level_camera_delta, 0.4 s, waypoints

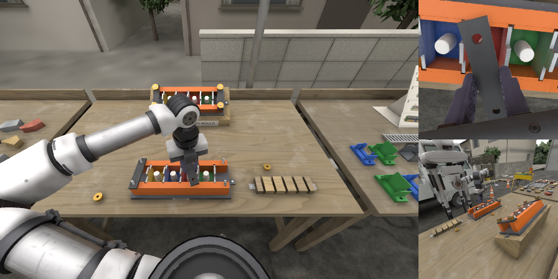R -65 450 319, -1 100 -1, 95 1 32, 27. Base. Head 0 45. Camera 572, 0 71 71, 100 0 0

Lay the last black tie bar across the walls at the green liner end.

R600500511500526500489 B500500500
